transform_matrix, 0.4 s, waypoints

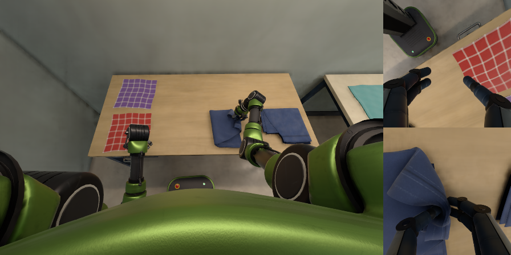R 547 -391 863, 0 -21 -98, 0 -98 21, 5, tips 0 -15 143, 12 8 144, -12 7 145. L 375 251 993, 0 0 -100, 65 76 0, 61, tips 0 40 146, 12 -38 147, -12 -38 146. Base. Camera 94 -5 1741, 42 -3 -91, -8 -100 0
right matrix: 1.000 0.004 -0.002 0.547 0.003 -0.978 -0.207 -0.391 -0.003 0.207 -0.978 0.863; gripper: 0.005; thumb: 0.000 -0.015 0.143; index: 0.012 0.008 0.144; middle: -0.012 0.007 0.145
left matrix: -0.763 0.646 0.003 0.375 0.646 0.763 -0.002 0.251 -0.004 0.001 -1.000 0.993; gripper: 0.061; thumb: 0.000 0.040 0.146; index: 0.012 -0.038 0.147; middle: -0.012 -0.038 0.146
base: 0.000 0.000 0.000

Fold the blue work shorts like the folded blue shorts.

right matrix: 1.000 -0.005 0.001 0.547 -0.005 -0.970 -0.242 -0.412 0.002 0.242 -0.970 0.868; gripper: 0.054; thumb: 0.000 -0.039 0.145; index: 0.012 0.037 0.147; middle: -0.012 0.034 0.147
left matrix: -0.763 0.646 0.003 0.375 0.646 0.763 -0.003 0.251 -0.005 0.000 -1.000 0.993; gripper: 0.060; thumb: 0.000 0.040 0.145; index: 0.012 -0.038 0.146
